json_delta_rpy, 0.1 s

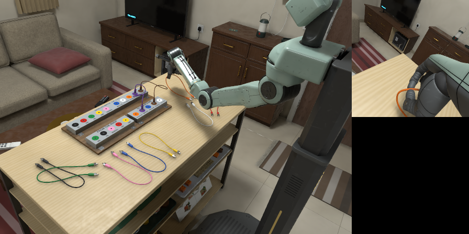R 824 -280 101, 18 1 -98, 36 -93 5, 0, tips 23 46 128, 26 63 131, 9 54 76, -14 52 67. Base. Camera -179 964 931, 49 -65 -58, -76 -64 9

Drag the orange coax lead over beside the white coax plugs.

{"arm": {"position": {"x": -14.5, "y": -2.4, "z": 12.7}, "rotation": {"roll": -0.4, "pitch": 0.2, "yaw": -0.5}, "grip": 0.01}}
